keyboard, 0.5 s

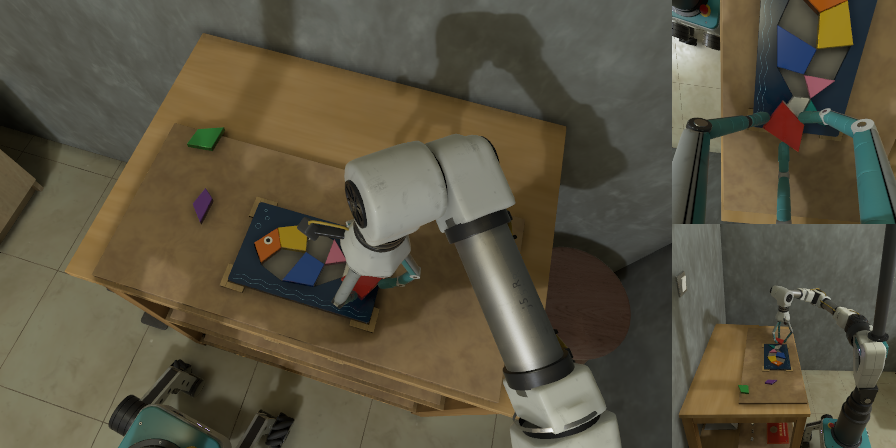R 62 660 196, 0 100 0, 63 0 78, 43, tips 0 -28 199, 24 14 199, -24 13 199. Base. Camera 734, 2 92 40, 100 -3 0

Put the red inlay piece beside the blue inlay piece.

> a97 f15 w31 q8 x15
